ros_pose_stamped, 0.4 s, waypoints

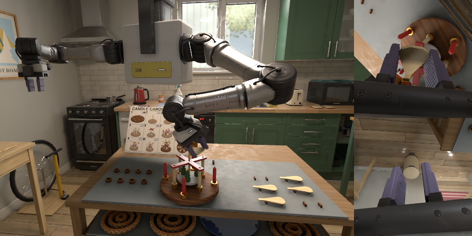R 340 -430 1287, 1 0 -100, -48 87 0, 28. L 288 287 1083, -29 39 -87, 61 -62 -48, 41. Base. Camera 948 469 1360, -90 -36 -23, -37 93 -1
right_pose: {position: {x: 0.3396, y: -0.4303, z: 1.2873}, orientation: {x: -0.250, y: 0.968, z: 0.001, w: 0.003}}
right_gripper: {position: 0.0280}
left_pose: {position: {x: 0.2881, y: 0.2867, z: 1.0834}, orientation: {x: -0.899, y: -0.359, z: 0.066, w: 0.243}}
left_gripper: {position: 0.0407}
base: {forward: 0.0000, left: 0.0000, turn_left: 0.000}

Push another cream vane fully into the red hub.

right_pose: {position: {x: 0.3399, y: -0.4303, z: 1.2874}, orientation: {x: -0.250, y: 0.968, z: 0.001, w: 0.003}}
left_pose: {position: {x: 0.2838, y: 0.2857, z: 1.0860}, orientation: {x: -0.893, y: -0.368, z: 0.057, w: 0.253}}
left_gripper: {position: 0.0307}
base: {forward: -0.0001, left: 0.0000, turn_left: 0.000}
